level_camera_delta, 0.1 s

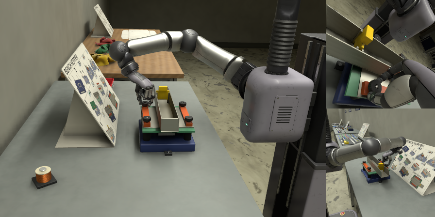R -50 412 1053, 0 100 0, 91 0 -42, 10, tips 12 24 104, 12 56 105, 6 38 52, -8 36 47. Base. Camera 522, 1 38 92, 100 -4 0

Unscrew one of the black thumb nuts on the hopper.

R500501500500503500490t501508498i501493498m500500500r500500500 B500500500
